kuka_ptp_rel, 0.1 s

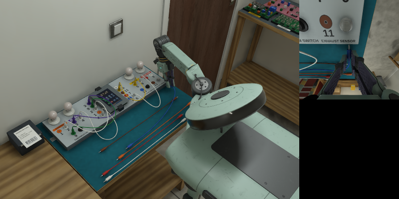R joints 64 108 -98 55 -75 113 -11, 672 -390 910, -33 0 -94, 0 -100 0, 12. Torso joints 584. Base. Camera -166 676 2112, 48 -52 -70, -70 -71 5

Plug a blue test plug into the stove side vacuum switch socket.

PTP_REL {A1 1.41, A2 0.40, A3 1.12, A4 1.82, A5 0.40, A6 -1.59, A7 0.78}
GRIP(9.9)
